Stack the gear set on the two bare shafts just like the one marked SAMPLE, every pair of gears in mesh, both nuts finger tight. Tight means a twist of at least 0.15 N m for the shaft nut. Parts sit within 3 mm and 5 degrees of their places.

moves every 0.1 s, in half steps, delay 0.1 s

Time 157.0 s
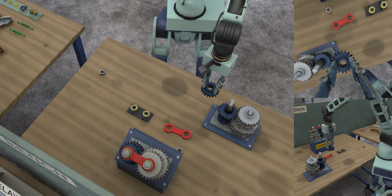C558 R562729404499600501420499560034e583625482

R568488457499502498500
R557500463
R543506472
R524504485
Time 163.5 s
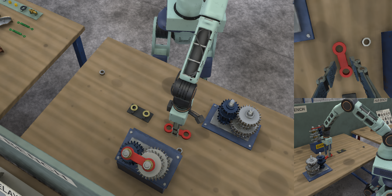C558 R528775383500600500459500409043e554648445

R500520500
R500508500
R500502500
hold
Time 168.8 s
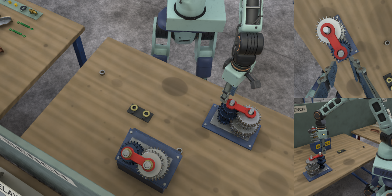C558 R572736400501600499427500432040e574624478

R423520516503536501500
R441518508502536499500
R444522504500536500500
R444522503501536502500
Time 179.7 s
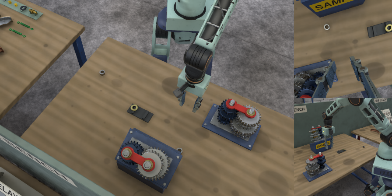C558 R534745395501600500414501552044e572633462

R399528533e452506478
R403528531e452508478
R403530531e449512475
R403532531e445516475
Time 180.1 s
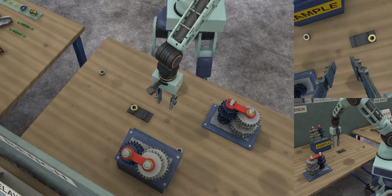C558 R513752402501600500414500552044e562635458

R406532528e445518475
R417534524e449522475
R431536520e454524478
R443532513e460522482
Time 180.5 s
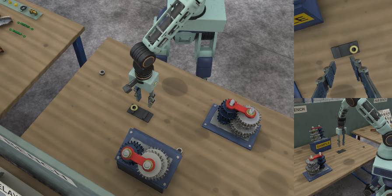C558 R492759409501600501414500551044e550639452

R455526511e468518486
R475516507e482512491
R492506503
hold
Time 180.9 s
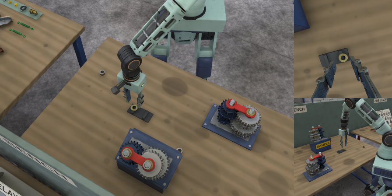C558 R483765411501600501414500551044e543643449

hold
R499520498
R499540498
R497544499
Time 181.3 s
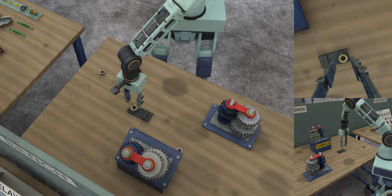C558 R483768411500600500414500552044e542645447

R500538500
R500526500498500501500
R500514500
R500506500
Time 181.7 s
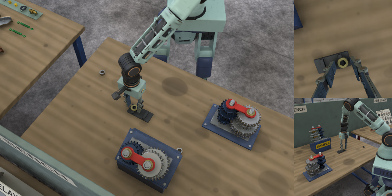C558 R483775411500600500414500552044e540648445

hold
hold
R500498500500500500476
hold
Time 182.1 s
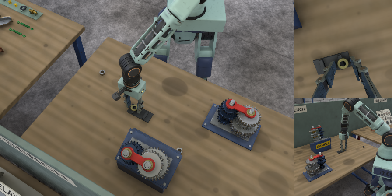C558 R483776411500600500414500552044e540648445

hold
hold
hold
hold
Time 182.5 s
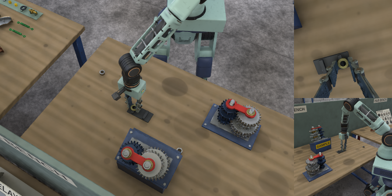C558 R483775411500600500414500552031e540648445

hold
hold
R514478497
R530456496
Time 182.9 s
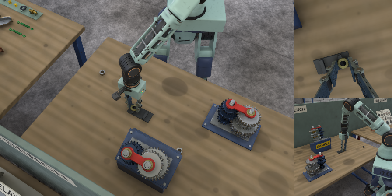C558 R483775411500600500414500552031e541646446

R554448492
R576450486e564466526
R586452485
R592454485
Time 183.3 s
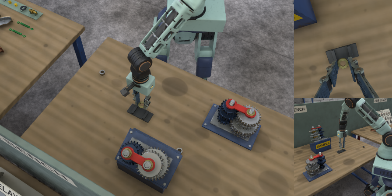C558 R496764409500600499414500552031e553639452

R590456486
R588458486
R590458484e552482535
R590456484e552484533
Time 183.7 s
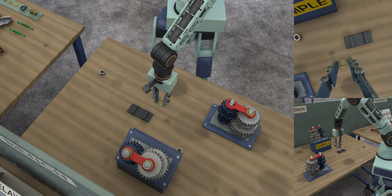C558 R516754405500600499414500552031e565633461

R588458484
R588456484
R588458484
R592456485
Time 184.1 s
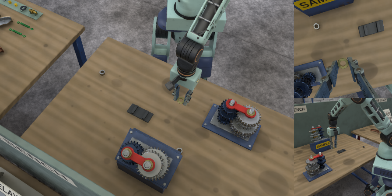C558 R533746402500600499414500552031e572630467

R592456485502500499500
R590456484e532500525
R590460484e532502520
R588468486e529504515
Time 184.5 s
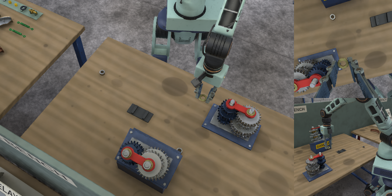C558 R555735398499600500415499552031e581628475

R586478485e527506512
R576492486e525512504
R564504489e523514498
R550508491
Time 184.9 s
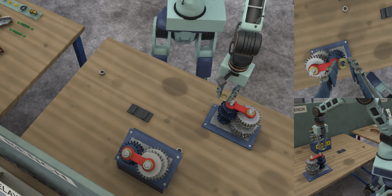C558 R571731395499600500414499552031e586630476

R528504495
R508502499
hold
hold
